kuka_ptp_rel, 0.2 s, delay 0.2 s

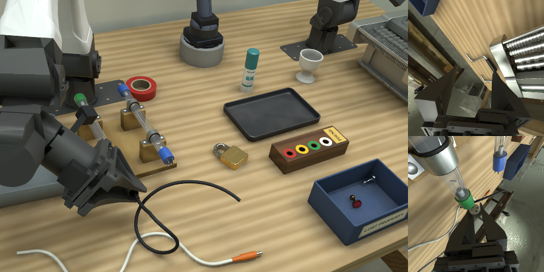R joints -26 7 124 32 39 -6, 376 -311 62, 51 62 -60, -1 70 71, 17. L joints -7 -8 106 55 85 39, 378 293 164, 47 -4 -88, -61 71 -36, 75. Camera 817 -494 595, -63 41 -66, 47 88 10

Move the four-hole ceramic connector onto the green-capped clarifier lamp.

R: GRIP(7.3)
